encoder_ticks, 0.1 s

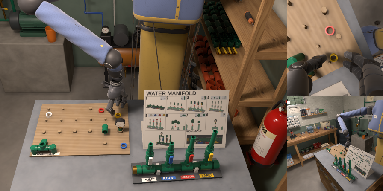R joints 82 44 -120 118 -61 -20 5, 554 -232 880, -1 0 -100, -91 42 1, 49, tips 0 -36 176, 15 36 178, -15 35 178. Torso joints 913. Base. Camera 1747 -44 2092, -73 -3 -68, -8 100 5
2986,2545,687,3389,1353,1817,2109,49,0,-36,176,15,36,178,-15,35,178,913,0,0,2048

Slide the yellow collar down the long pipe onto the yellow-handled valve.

2986,2536,690,3377,1360,1823,2157,50,0,-37,176,15,36,178,-15,36,178,913,0,0,2048
